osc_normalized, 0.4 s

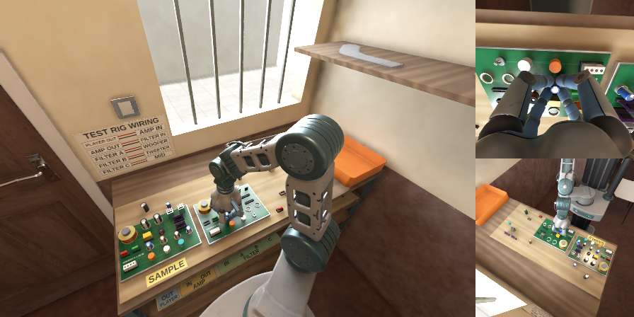R 412 -33 56, 1 0 -100, 67 74 1, 16, tips 0 -15 157, 16 0 157, 0 21 157, -19 0 157. Base. Camera 15 124 713, 67 -35 -65, -46 -89 0

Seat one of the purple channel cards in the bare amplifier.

[0.000, 0.000, 0.000, 0.000, 0.000, 0.000, 0.67, 0.000, -0.037, -0.001, 0.023, 0.000, 0.005, 0.000, -0.005, 0.007, -0.015, 0.000, 0.000, 0.000, 0.000, 0.000]
